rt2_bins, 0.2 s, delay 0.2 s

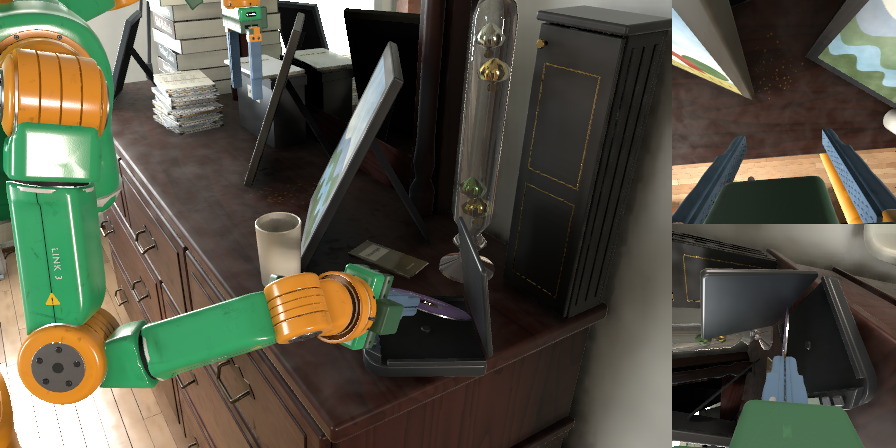R 406 -245 83, 81 33 -48, -44 -18 -88, 0. L 426 274 229, 0 0 -100, 0 -100 0, 80. Camera 27 -719 509, 45 76 -47, 86 -51 0

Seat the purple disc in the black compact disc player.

0 128 128 126 128 128 128 255 128 128 128 128 128 128 0
